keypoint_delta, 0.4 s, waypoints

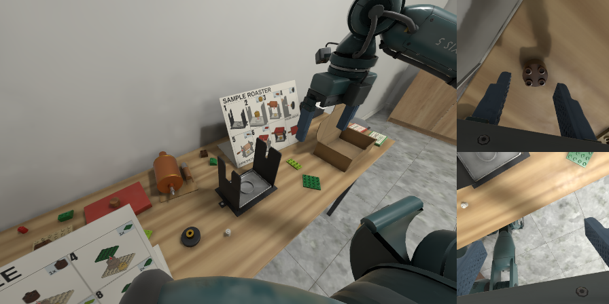R 213 217 333, 0 100 0, 93 0 37, 110. L -692 495 96, 0 100 -1, 49 1 87, 49. Base. Camera 549, 0 65 76, 100 0 0

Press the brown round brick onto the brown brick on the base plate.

R499500500502500499502499499 L502529502498500503499500502 B500500500
